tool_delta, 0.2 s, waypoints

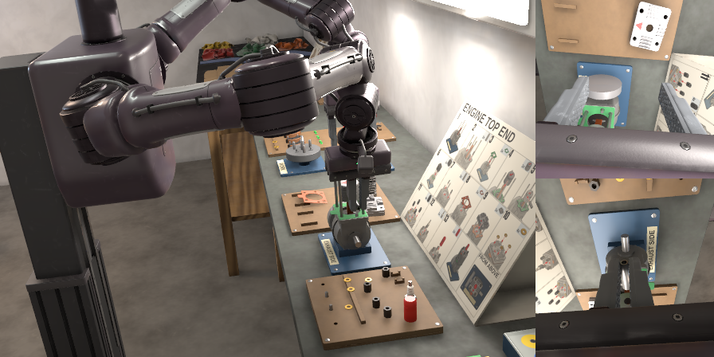R 119 489 1042, -1 98 22, -100 1 -10, 8. L 140 443 1254, 0 100 0, 100 0 8, 72. Base. Camera 630, -4 38 93, 99 11 0

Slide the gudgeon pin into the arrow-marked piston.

R486500508499499501492 L543513524500500500500
